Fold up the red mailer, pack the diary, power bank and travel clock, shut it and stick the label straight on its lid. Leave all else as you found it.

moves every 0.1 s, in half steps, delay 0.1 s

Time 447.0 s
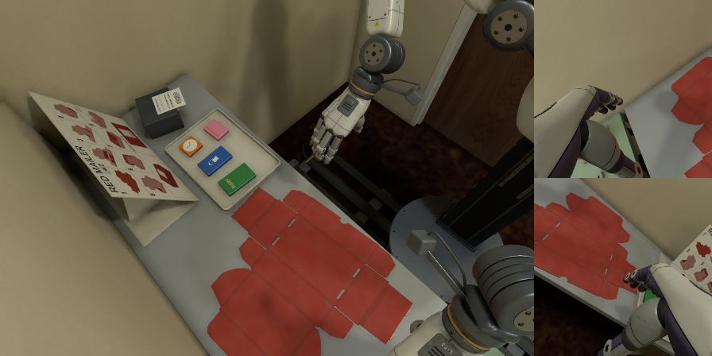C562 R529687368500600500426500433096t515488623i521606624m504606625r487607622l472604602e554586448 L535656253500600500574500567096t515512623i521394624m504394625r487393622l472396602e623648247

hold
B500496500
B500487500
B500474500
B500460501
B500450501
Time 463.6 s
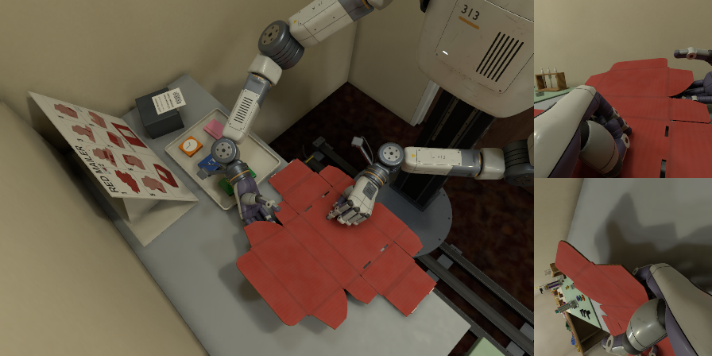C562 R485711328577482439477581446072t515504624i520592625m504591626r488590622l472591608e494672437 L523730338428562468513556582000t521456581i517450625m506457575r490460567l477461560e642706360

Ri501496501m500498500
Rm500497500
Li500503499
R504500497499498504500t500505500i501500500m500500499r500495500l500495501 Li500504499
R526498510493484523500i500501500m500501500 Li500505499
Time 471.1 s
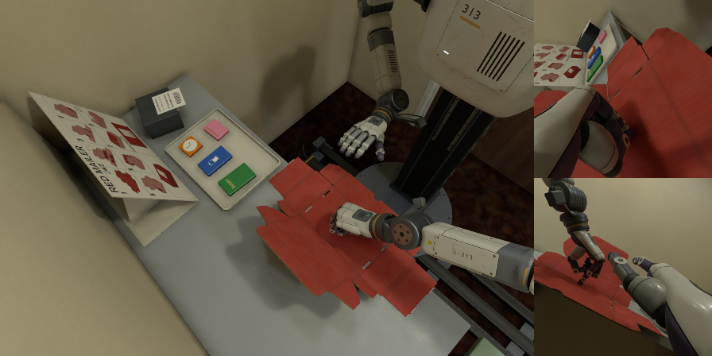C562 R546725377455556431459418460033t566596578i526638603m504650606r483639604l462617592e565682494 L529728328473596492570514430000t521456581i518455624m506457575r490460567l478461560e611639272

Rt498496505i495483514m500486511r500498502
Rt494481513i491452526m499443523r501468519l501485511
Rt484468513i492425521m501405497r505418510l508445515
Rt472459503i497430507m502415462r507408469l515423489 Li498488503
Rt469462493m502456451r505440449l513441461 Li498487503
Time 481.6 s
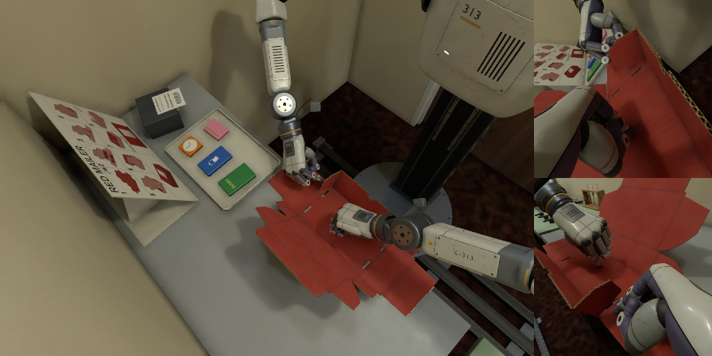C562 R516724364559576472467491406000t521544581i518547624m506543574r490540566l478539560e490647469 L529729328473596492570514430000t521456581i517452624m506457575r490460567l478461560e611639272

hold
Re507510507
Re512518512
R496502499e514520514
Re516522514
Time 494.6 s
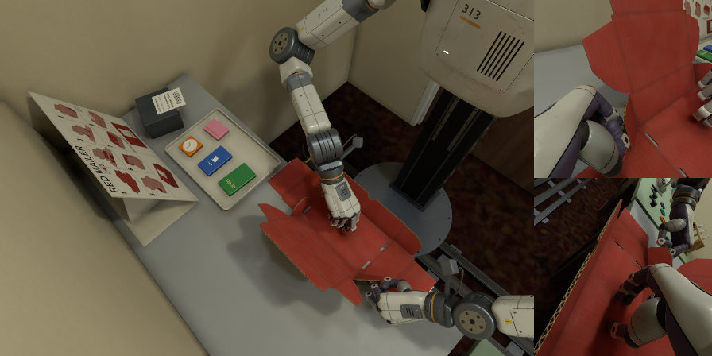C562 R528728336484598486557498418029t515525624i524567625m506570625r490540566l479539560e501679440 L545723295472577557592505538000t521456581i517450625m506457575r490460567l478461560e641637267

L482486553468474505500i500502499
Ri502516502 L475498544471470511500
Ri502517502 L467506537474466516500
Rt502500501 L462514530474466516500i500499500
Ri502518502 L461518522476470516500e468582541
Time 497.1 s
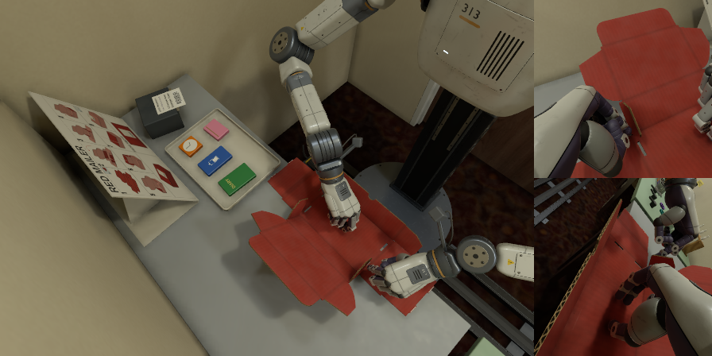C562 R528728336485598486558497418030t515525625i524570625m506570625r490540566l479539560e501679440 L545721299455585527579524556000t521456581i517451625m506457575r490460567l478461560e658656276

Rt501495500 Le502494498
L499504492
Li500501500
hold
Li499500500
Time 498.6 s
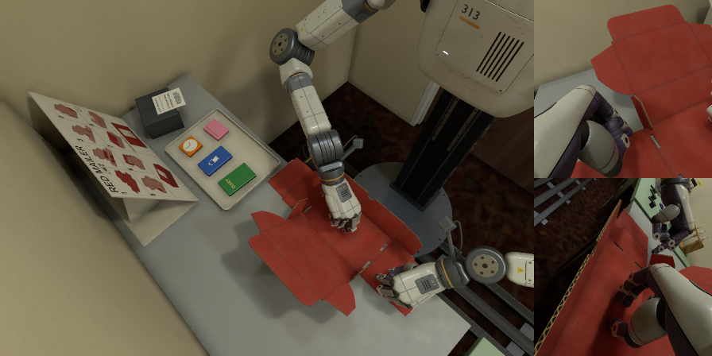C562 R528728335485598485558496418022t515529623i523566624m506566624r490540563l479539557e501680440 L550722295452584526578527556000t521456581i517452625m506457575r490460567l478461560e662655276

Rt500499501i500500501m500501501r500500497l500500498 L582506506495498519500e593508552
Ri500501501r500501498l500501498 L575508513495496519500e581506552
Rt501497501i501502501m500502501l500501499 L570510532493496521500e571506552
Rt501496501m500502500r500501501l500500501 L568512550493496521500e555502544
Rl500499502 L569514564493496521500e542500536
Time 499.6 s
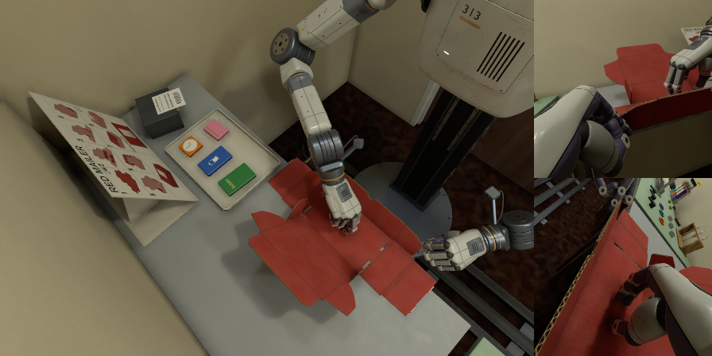C562 R528728335485598485557496418022t515531623i523566624m506568625r490541563l478540557e501680440 L574729316426565515561556556000t521456581i517452625m506457575r490460567l478461560e690666299

Ri500502501 L446474464518532473500
L444476476522534472500i500499500
L450480494519530477500
L460488504513524482500
Rt501495501m500501500 L465492507512522484500i500497501
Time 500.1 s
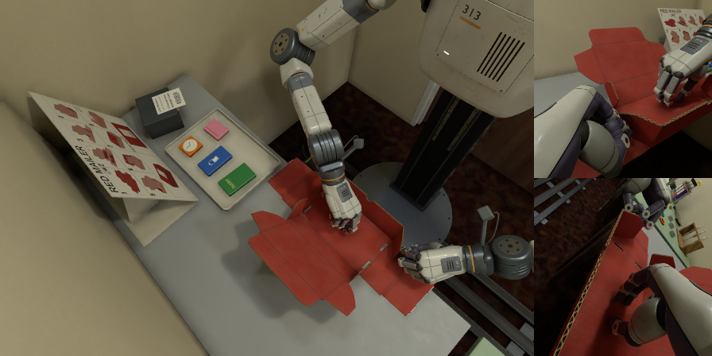C562 R529728335485598485557497418023t514530623i523566624m506568625r491541564l479540558e501680440 L563724312447574542583534545000t521456581i518455624m506457575r490460567l478461560e681662289

L469496507512520484500
L471498511509522482500i499497501
Ri501503501 L474500514507524481500i499497501
L474500516507526481500i499496501
L475504520507528479500i499496501
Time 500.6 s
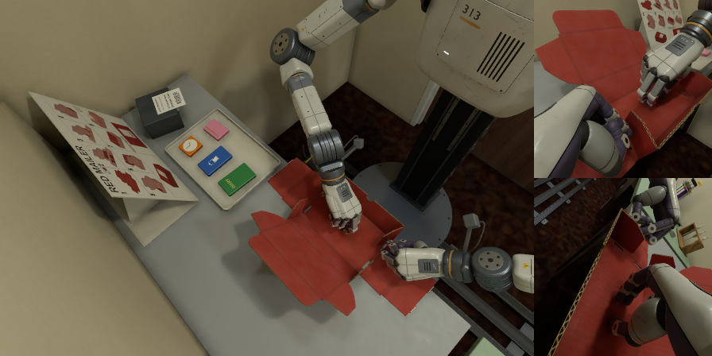C562 R529728335485598485557497418023t514530623i523566624m506569625r491541564l479540558e501680440 L556722316472576559595515526000t521456581i517454624m506457575r490460567l478461560e662650274

L476508530508534474500i499496501e396456472
L481512533508538474500e394462480
L486512530507536477500i499495502e409472490
L493512523505528481500e435488498
L498510514502518486500i499495501
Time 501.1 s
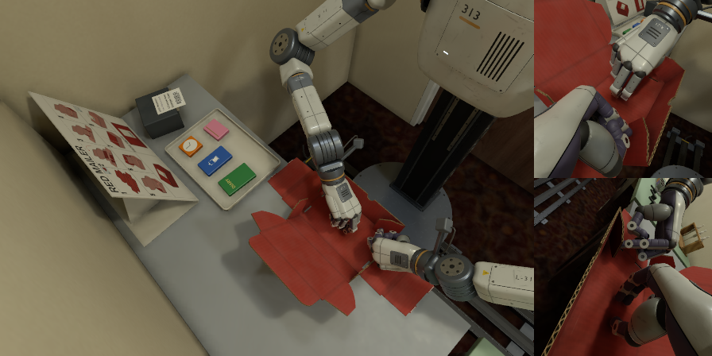C562 R528728335485598485557497418023t515530623i523567624m506569625r491541564l479540558e501680440 L553724325507573567600493496000t521456581i517451625m506457575r490460567l478461560e637640268

L499506508501510492500
Li500499500
L498502500
Li500501500
hold
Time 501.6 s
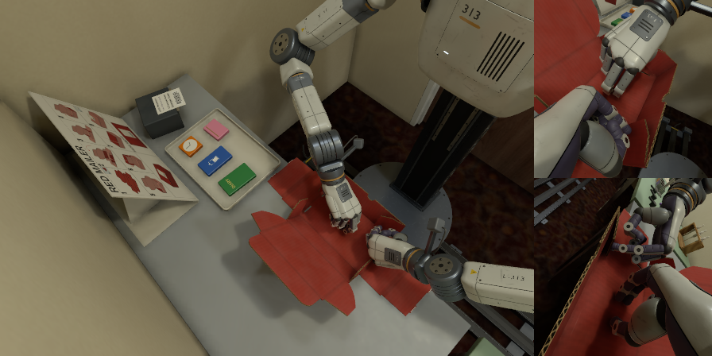C562 R528728335485598485557497418023t515530623i523567624m506569625r491541564l479540558e501680440 L554725326515573567599489490000t521456581i517448625m506457575r490460567l478461560e631639268

Li500502500
hold
Li500502499
L499500492501494504500i500502499
L498492476497476517500
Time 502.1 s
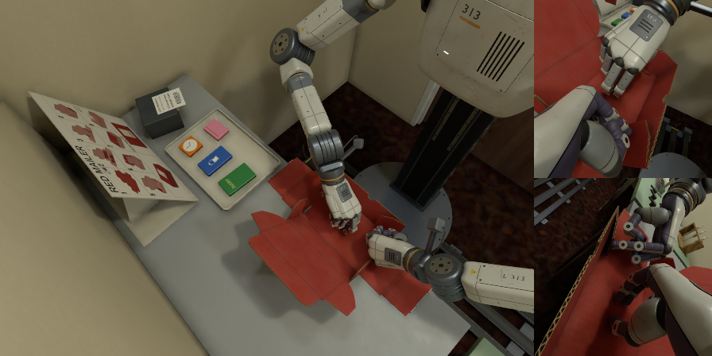C562 R528728335485598485557497418023t515530623i523567624m506569625r491541564l479540558e501680440 L553725326515573567599489490000t521456581i517453624m506457575r490460567l478461560e631639268

L504486461492462526500
L515486451492460528500
L525492450493470521500
L531500455496484511500i500498501
L531504465
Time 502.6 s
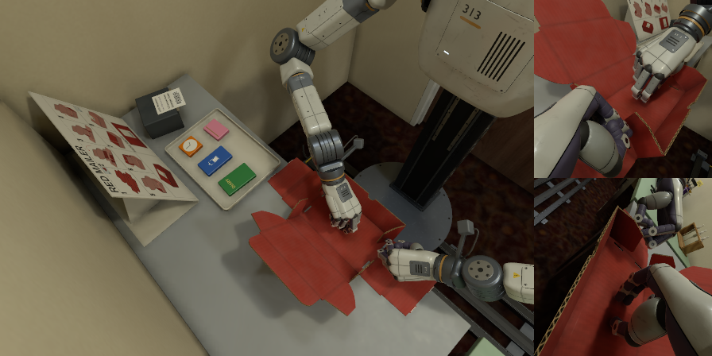C562 R528728335485598485557497418023t515530623i523567624m506569625r491541564l479540558e501680440 L556722316483576563598508517000t521457581i518454624m506457575r490460567l478461560e653644270

L531508477
L530502471502490502500
L526484443507468505500
L518466418509450509500
L506454410508442511500
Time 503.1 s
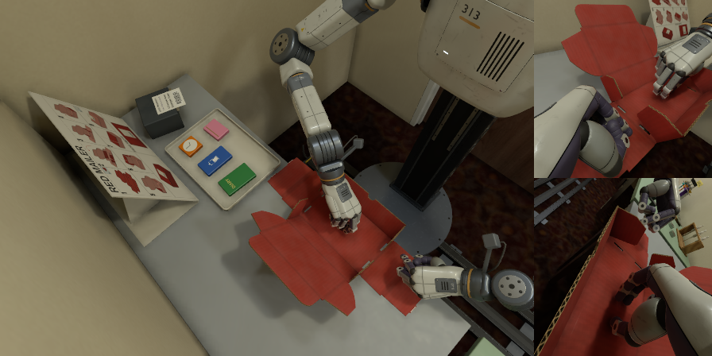C562 R528728335485598485557497418023t515530623i523567624m506569625r491541564l479540558e501680440 L564720303468574560593512535000t521456581i518452624m506457575r490460567l478461560e668645275

L498460423505450509500
L495478456505472505500
L494496487502492502500
hold
hold
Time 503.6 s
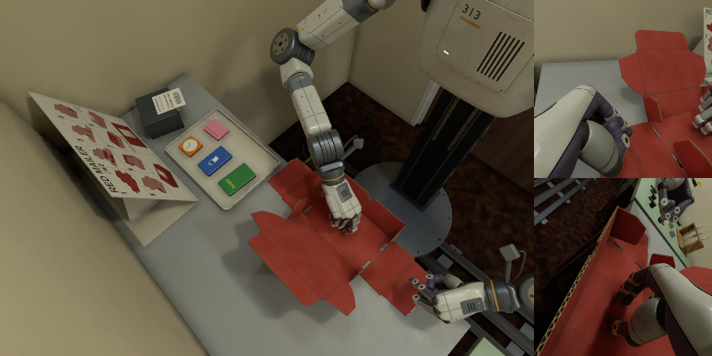C562 R528728335485598485557497418023t515530623i523567624m506569625r491541564l479540558e501680440 L564713290449569551579514560000t521456581i518452624m506457575r490460567l478461560e680646281

hold
hold
L496500501
L496500503
L496500501
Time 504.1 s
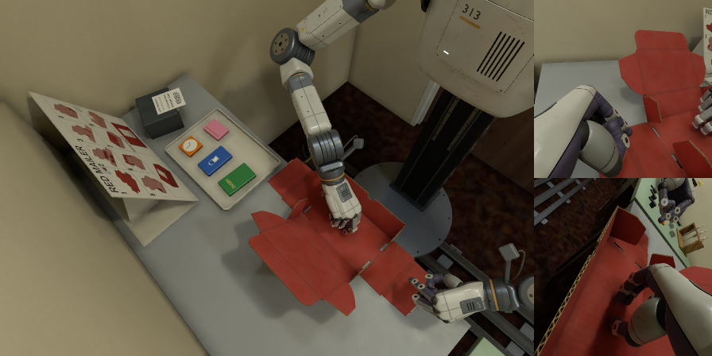C562 R528728335485598485557497418023t515530623i523567624m506569625r491541564l479540558e501680440 L564713291449569551579515560000t521456581i518452624m506457575r490460567l478461560e680646281

hold
hold
hold
Lt499500506i498491502m500499502
Lt496509528i497465504m499491519r500500509l500501504
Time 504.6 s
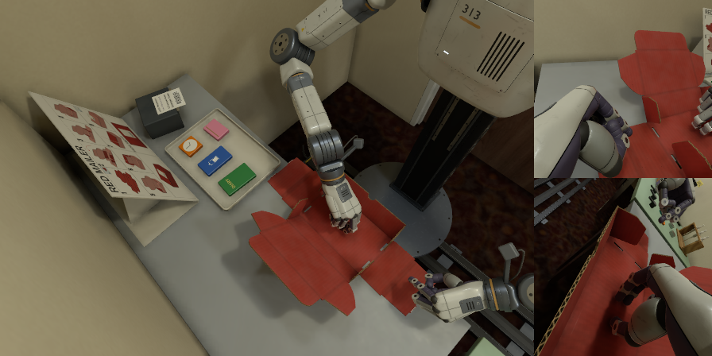C562 R528728335485598485557497418023t515530623i523567624m506569625r491541564l479540558e501680440 L564713291449569551579515560000t521456581i518452625m506457575r490460567l478461560e680646281

Lt496535540i500438495m498462538r498482537l499497524
Lt496565526i503430482m498432533r497439546l495467544
Lt496567500i506452479m499425510r497421527l492425527
Lt500545486i504479486m501451494r500431498l492423499
Lt499520487i502494494l497453482
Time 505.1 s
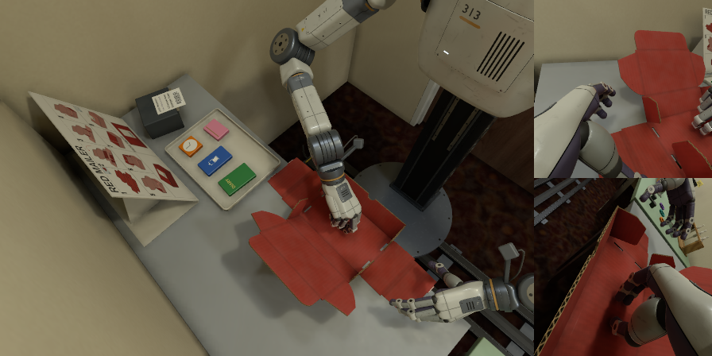C562 R528728335485598485557497418023t515530623i523567624m506569625r491541564l479540558e501680440 L564713291449569551579515560096t516516620i519377613m503390616r487405616l472425606e680646281

Lr501486493l501486488
Ll501494493
Lt500501498l500495494
L489502492512502498500
L477502485527508494500
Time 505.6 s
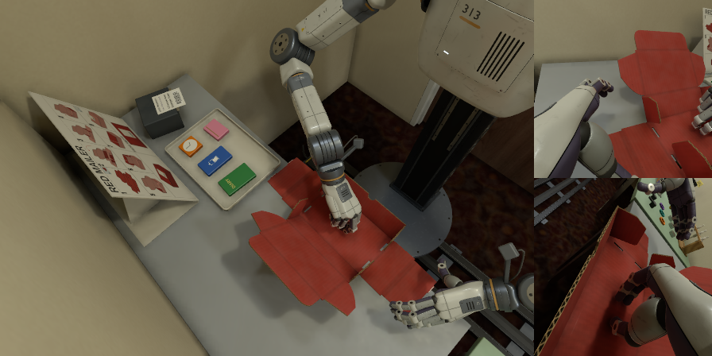C562 R528728335485598485557497418023t515530623i523567624m506569625r491541564l479540558e501680440 L564713291449569551579515560096t515536607i521371607m504370608r488369605l470376585e680646281

L470500478537510492500e449486469
L467500473545512491500
L466502475549514488500
L462500474551514488500
L460502478553514488500
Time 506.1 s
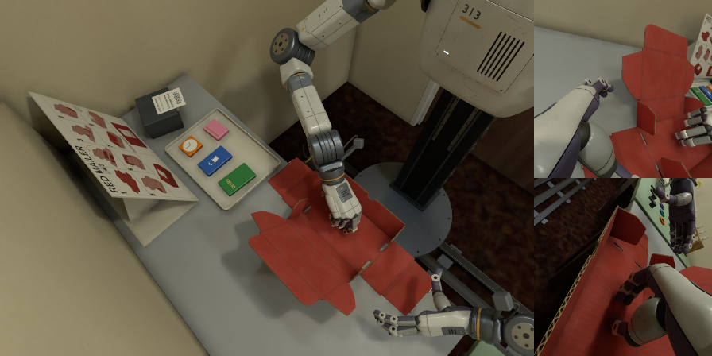C562 R528728335485598485557497418024t515530623i523567624m506569625r491541564l479540558e501680440 L556712286461546579585485551096t515536606i521371607m504370608r488369605l469375583e666644274

L457502486553516488500
L457502497551516490500
L461504508549514490500
L465506520543512491500
L469504525527506494500
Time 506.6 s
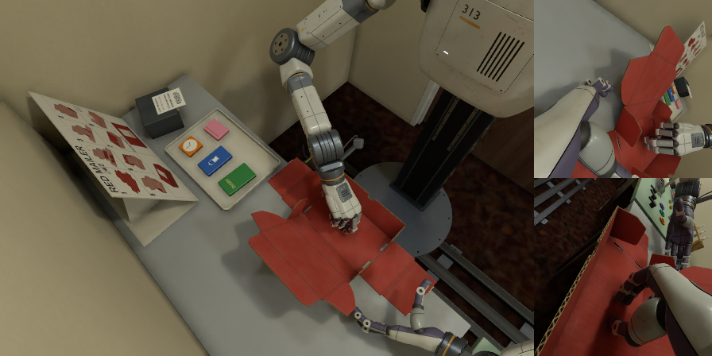C562 R528728335485598485557497418024t515530623i523567624m506569625r491541564l479540558e501680440 L547711286476507597587458525096t515536606i521371607m504370608r488369605l469375583e644652272

L472502529
L474500528
L478500530496502501500
L500502536485508508500
L523506543469516519500
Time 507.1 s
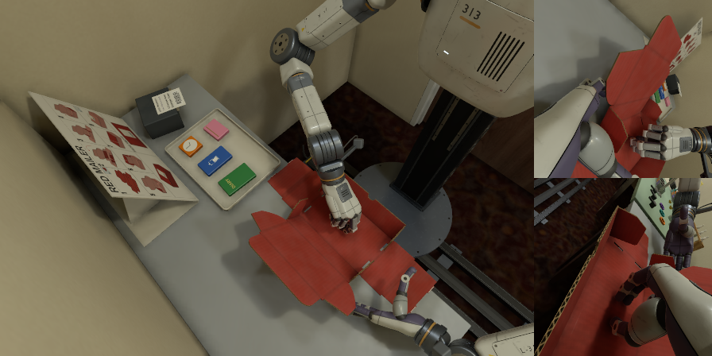C562 R528728335485598485557497418024t515530623i523567624m506569625r491541564l479540558e501680440 L541710295479501598588456519096t515536606i521371607m504370608r488369605l469375583e637655273

L537522541450522528500
L538538537436522534500
L532548539433504537500i501500500
L525550541439482538500
L516542538453470536500
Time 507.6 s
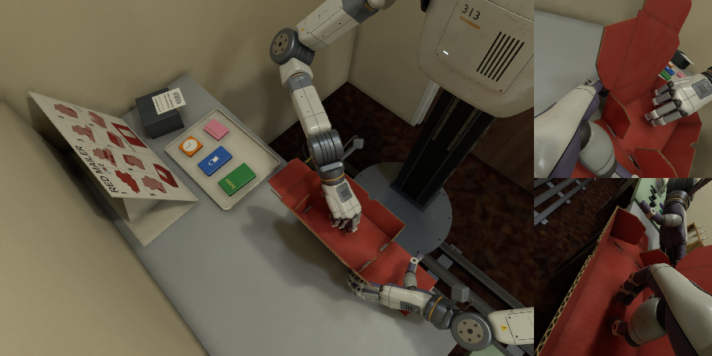C562 R528728335485598485557497418024t515530623i523567624m506569625r491541564l479540558e501680440 L550720305482545587597494523096t515536606i521370607m504370608r488369605l469375583e648654273

L507532531467466533500
L496526527476462526500e567576569
L490524524484460517500i501500501e557582582
L484518525492458511500e551594605
L482510527499454506500i501502502
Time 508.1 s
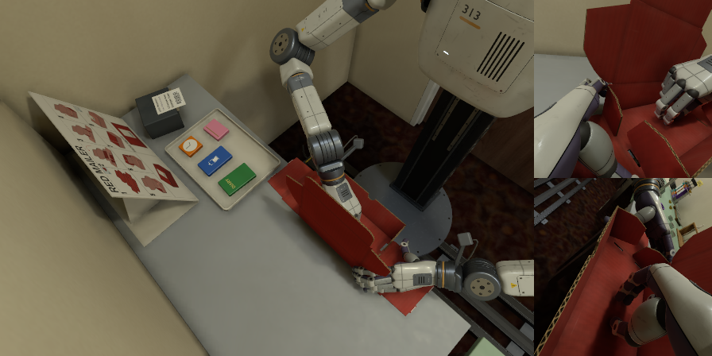C562 R528728335485598485557497418024t515530623i523567624m506569625r491541564l479540558e501680440 L549728312445557561582525551096t515536606i521368605m504370608r488369605l469375583e668671288

L487504520504462499500
L496500511509480493500i501505504
L494494503517494495500i500503502
L491486497529502502500t505500501i500503502
Rt501498501 L491478495537506504500t506500501i499503502
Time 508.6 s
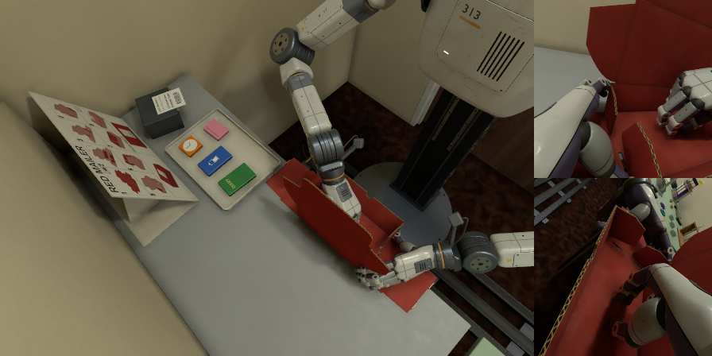C562 R528728336484598486557498418024t514528623i523565624m506569625r491541564l479540558e501680440 L548727315434554552570519568096t510536605i522370607m504370608r488369605l469375583e675684306

Rm500499500 L491474493539506506500t508500501
Ri501504502 L491482493540506512500t505495505i500501500m500505504r500506505l501504505
L493494495539506518500i501500500
L495502497540504524500t502500500m500505505r500506505l501504505e479516505
L495506497538504526500i500499500m500504504r500504503l501504504
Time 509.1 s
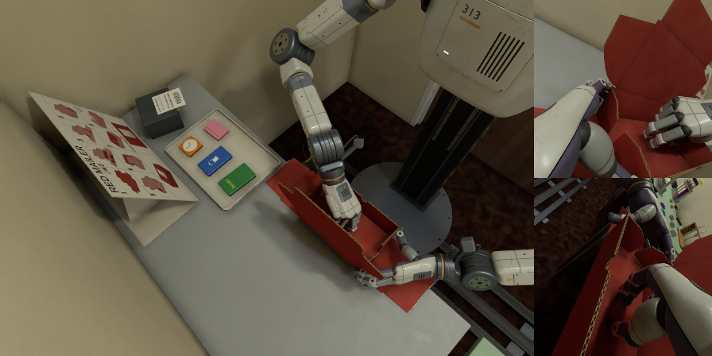C562 R528728336484598486557498418024t514528624i523564624m506568625r491541564l479540558e501680440 L547722314435529570574506567096t513535608i521372608m504374611r488374609l470378587e670677295

L498508498529504520500t502496503i500502502m500500499
Rm500501500 Lt500494505i500503502l500501501
L498516500510502500500t499493505i500505503m500501500r500502501
L496516501t501495503l501501502
Lr500501501
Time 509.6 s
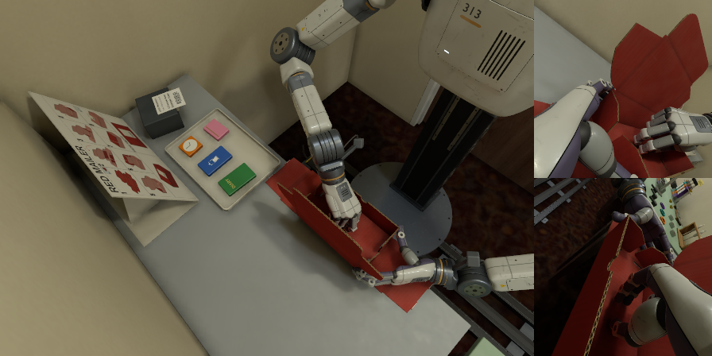C562 R528728336484598486557497418024t514528624i523564624m506569625r491541564l479540558e501680440 L547720314434509575575504566096t514532610i521372609m504375612r488378612l471381590e667680296

Lt501497502
Lt501496503l500499499
hold
L498516502i500503502l499498498
L501516504t500498501
